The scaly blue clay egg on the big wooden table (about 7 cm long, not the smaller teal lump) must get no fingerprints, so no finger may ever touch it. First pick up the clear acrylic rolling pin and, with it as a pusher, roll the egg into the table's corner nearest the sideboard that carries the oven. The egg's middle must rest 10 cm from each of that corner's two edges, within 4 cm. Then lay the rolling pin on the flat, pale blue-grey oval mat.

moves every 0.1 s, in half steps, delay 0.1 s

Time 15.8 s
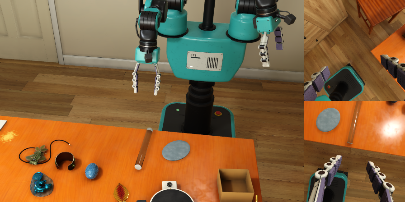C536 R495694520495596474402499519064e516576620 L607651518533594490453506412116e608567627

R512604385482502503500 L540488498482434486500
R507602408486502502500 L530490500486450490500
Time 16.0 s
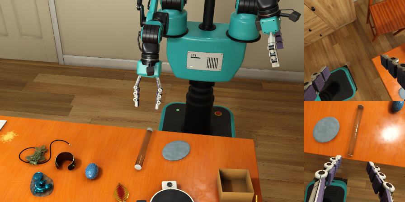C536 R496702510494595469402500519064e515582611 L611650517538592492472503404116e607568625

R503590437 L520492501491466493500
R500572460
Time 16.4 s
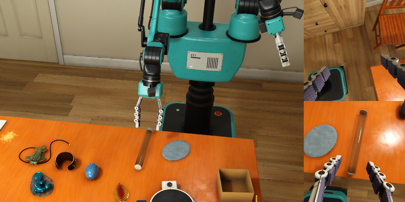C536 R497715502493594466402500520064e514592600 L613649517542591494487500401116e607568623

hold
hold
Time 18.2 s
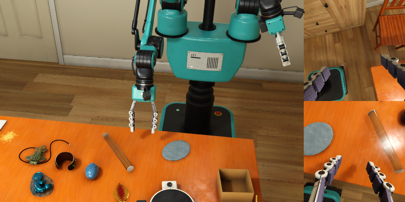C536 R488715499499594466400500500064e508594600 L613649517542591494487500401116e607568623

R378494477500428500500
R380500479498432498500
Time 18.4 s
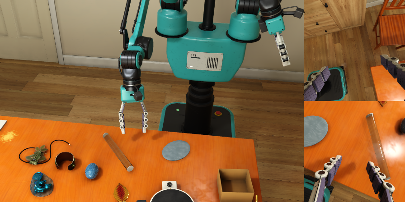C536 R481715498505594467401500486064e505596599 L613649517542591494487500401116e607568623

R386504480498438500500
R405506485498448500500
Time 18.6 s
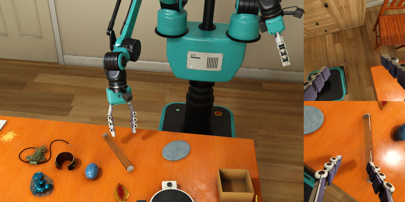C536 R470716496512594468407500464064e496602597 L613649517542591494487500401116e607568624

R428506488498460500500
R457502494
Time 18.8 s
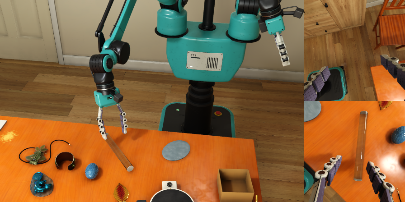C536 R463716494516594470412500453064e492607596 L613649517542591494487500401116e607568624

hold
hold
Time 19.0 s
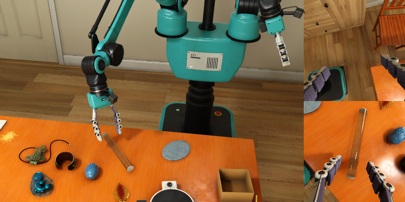C536 R460717494518594471414500449064e490609596 L613649517542591494487500401116e607568624

hold
hold
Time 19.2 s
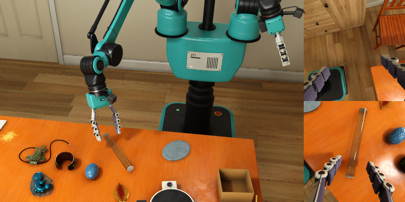C536 R460717494518594471414500448064e490609596 L613649517542591494487500401116e607568624

R506514497
R511530494
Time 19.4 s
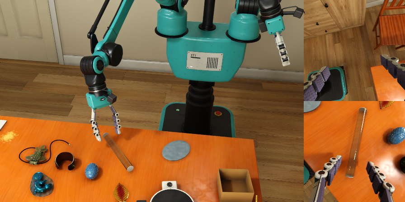C536 R460717494518594470414500448064e490609596 L613649517542591494487500401116e607568624

R515542492
R513540492
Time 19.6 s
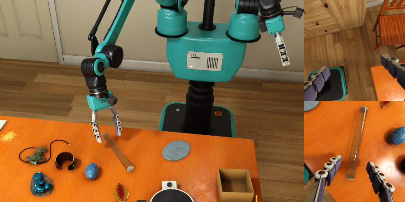C536 R461720493518594470414500449064e490612594 L613649517542591494487500401116e607568624

R509528495
hold
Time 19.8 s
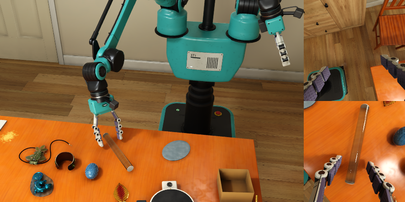C536 R462724492518594470414500448064e490614593 L613649517542591494487500401116e607568624

R504502499
R502498502500500500460
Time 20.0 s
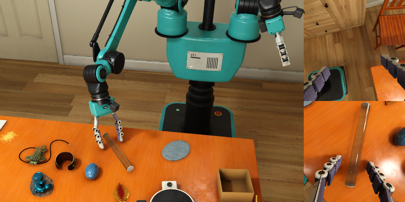C536 R462724492518594470414500449064e490614593 L613649517542591494487500401116e607568624

R502496502500500500460
R502496502500500500460
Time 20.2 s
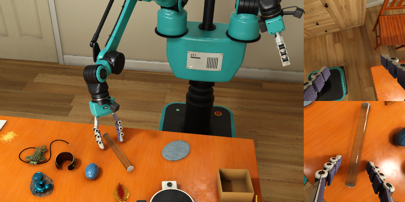C536 R462724492518594470414500448063e490614593 L613649517542591494487500401116e607568624

R502496502500500500460
R502496502500500500461
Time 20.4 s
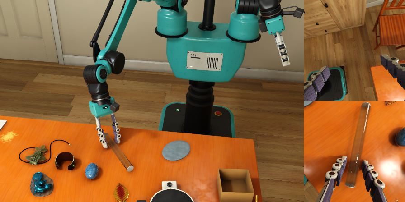C536 R462724492518594470414500448025e490614593 L613649517542591494487500401116e607568624

hold
hold
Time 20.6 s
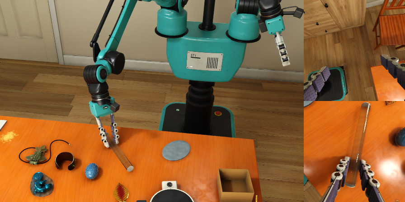C536 R462724492518594470414500449024e490614593 L613649517542591494487500401116e607568624

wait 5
R502476502
R500452500500502500500
R488426498500508500500
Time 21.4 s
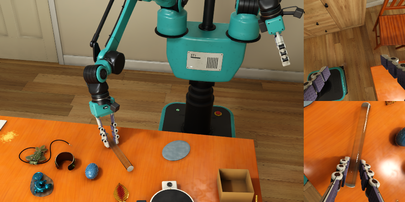C536 R462724492518594471414500449024e490613593 L613649517542591494487500401116e607568624

R469414494500518500500
R442430488498538500500
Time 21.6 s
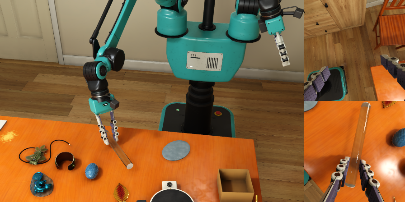C536 R462718492517594471413500450024e491610595 L613649517542591494487500401116e607568624

R419454483498558500500
R408476481498566500500
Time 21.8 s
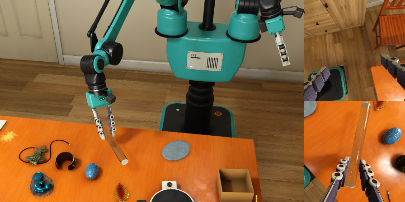C536 R457712491514594469409500459024e490609596 L613649517542591494487500401116e607568624

R411488482498564500500
R427494486498552500500
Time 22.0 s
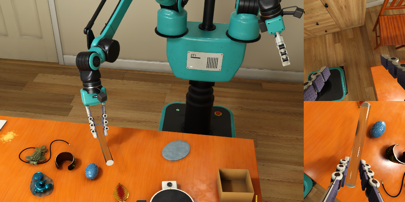C536 R450711489509594467403501476024e488610596 L613649517542591494487500401116e607568624

R446496489498538502500
R469496494498524502500
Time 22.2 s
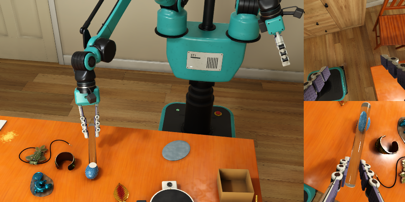C536 R444711488504594466400501490024e487612596 L613649517542591494487500401116e607568624

hold
hold
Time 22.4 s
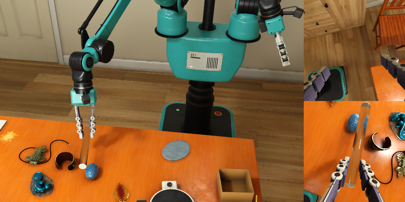C536 R441711487502594466400500496024e487612596 L613649517542591494487500401116e607568624

hold
hold
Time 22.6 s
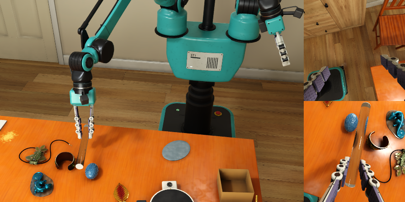C536 R441711487500594465400500498024e487612596 L613649517542591494487500401116e607568624

R498516502
R496536503
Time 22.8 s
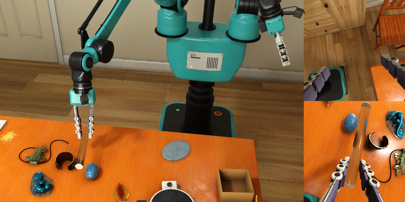C536 R441711487500594465400500498024e487612596 L613649517542591494487500401116e607568624

R496554503
R501556504
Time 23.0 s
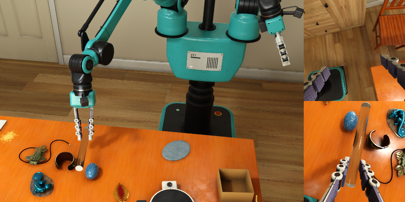C536 R440716487500594465400500498024e486615595 L613649517542591494487500401116e607568624

R513542506
R529524508
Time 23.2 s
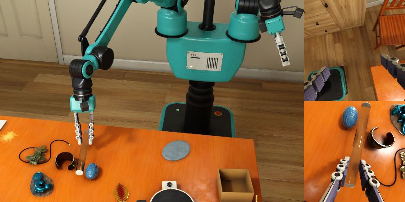C536 R440720488500594465400500498024e486617594 L613649517542591494487500401116e607568624

R552508509500498500500
R568500509
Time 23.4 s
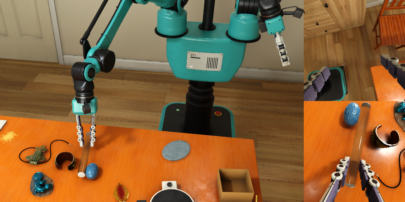C536 R443722488500594465400500498024e487616594 L613649517542591494487500401116e607568624

R580496511
R584496510500496500500
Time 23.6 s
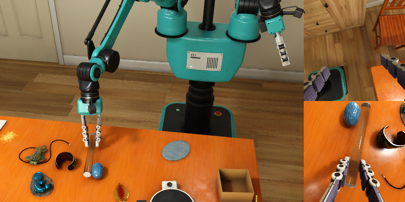C536 R449722489501594465400500497024e489614593 L613649517542591494487500401116e607568624

R587496512
R587496512
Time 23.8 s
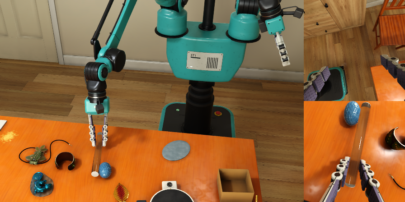C536 R455722489501594465400499496024e492611594 L613649517542591494487500401116e607568624

R587494512
R588494510
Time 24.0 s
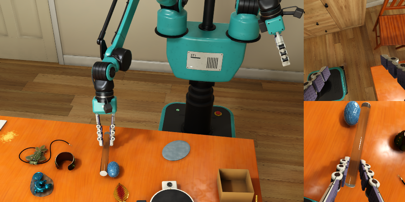C536 R460722490501594465400499496024e494610594 L613649517542591494487500401116e607568624

R588494510
R588496510
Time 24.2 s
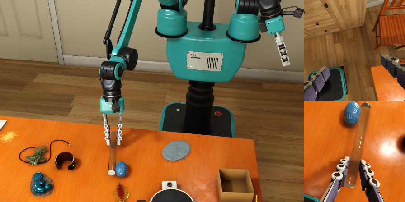C536 R467722491501594465400499496024e497607594 L613649517542591494487500401116e607568624

R588496510500498498500
R588496510
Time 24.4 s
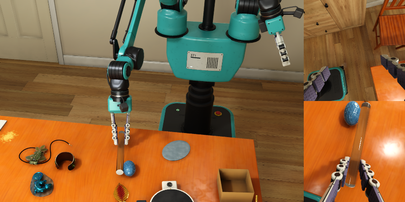C536 R474722491501594465400499496024e500605594 L613649517542591494487500401116e607568623

R590496509
R590496509500500500500
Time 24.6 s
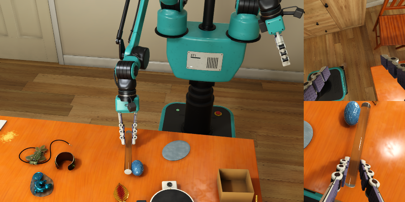C536 R480722492501594465400500496024e503604594 L613649517542591494487500401116e607568623

R590496509
R590496507
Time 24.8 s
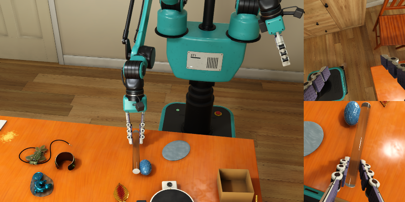C536 R489722493501594465400500496024e508602594 L613649517542591494487500401116e607568623

R590496507
R590494507
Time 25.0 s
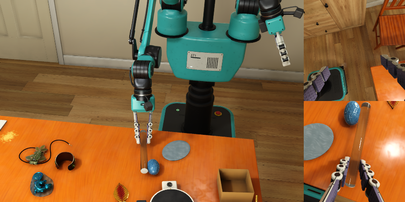C536 R496722493501594465400500496024e511601594 L613649517542591494487500401116e607568623

R590494505
R583496504500496498500
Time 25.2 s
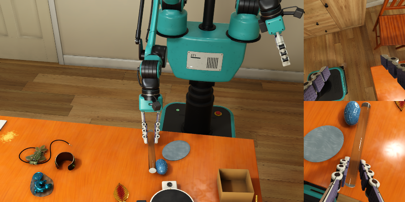C536 R501722493501594465400500496024e513600594 L613649517542591494487500401116e607568623

R573496502500488498500
R560496498500478498500
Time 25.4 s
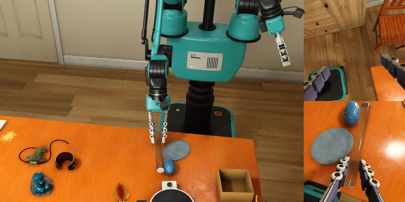C536 R509722494502594465400500494024e517599594 L613649517542591494487500401116e607568623

R546496498500468500500
R540496496500462500500
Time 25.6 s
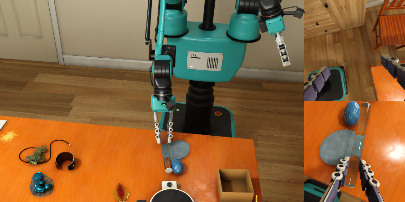C536 R513722493505594466401500487024e518599594 L613649517542591494487500401116e607568623

R540496500500460500500
R549496505500464498500
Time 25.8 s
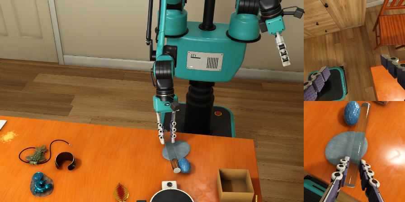C536 R516722493508594467403500476024e518600594 L613649517542591494487500401116e607568623

R559496514498472500500
R565496519498480500500
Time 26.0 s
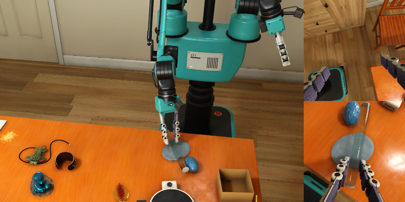C536 R519722493511594467405500469024e519600594 L613649517542591494487500401116e607568623

R572496526498486500500
R575496530
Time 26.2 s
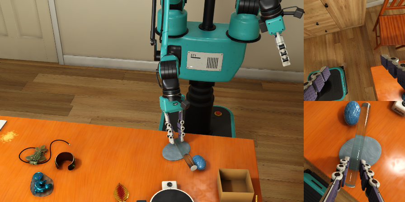C536 R524722495512594467407500464024e520599594 L613649517542591494487500401116e607568624

R577496531500494500500
R579496533
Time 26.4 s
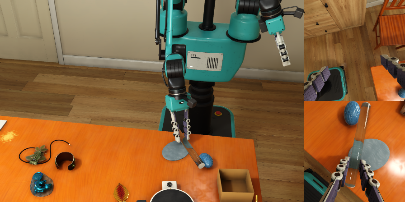C536 R531722498513594468407500462024e524598595 L613649517542591494487500401116e607568623

R582496535
R580496535500498498500
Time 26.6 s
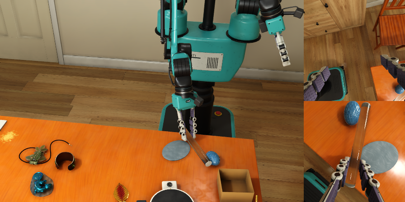C536 R538722500513594468408499461024e527597596 L613649517542591494487500401116e607568623

R571496532
R558496526
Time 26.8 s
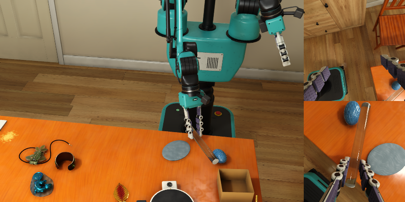C536 R544722503513594468408500461024e530595597 L613649517542591494487500401116e607568623

R537496517
R522496511
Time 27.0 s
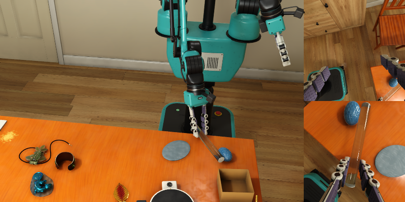C536 R548722504514594468408500461024e532595597 L613649517542591494487500401116e607568623

hold
hold
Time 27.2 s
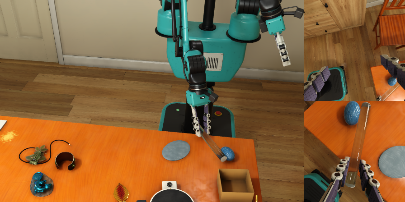C536 R548722504514594468408500461024e532595597 L613649517542591494487500401116e607568623

hold
hold
hold
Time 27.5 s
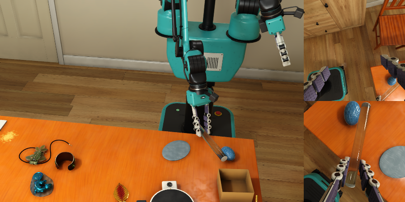C536 R549722505514594468408500461024e532595598 L613649517542591494487500401116e607568623

R483488496
R466480489
R443458484
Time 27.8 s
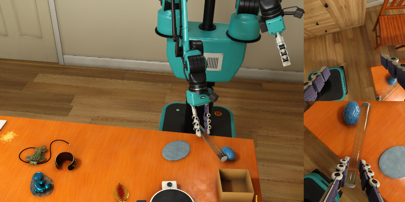C536 R548722504514594468408500461024e532595598 L613649517542591494487500401116e607568623

R429440482500502500500
R417436482500516500500
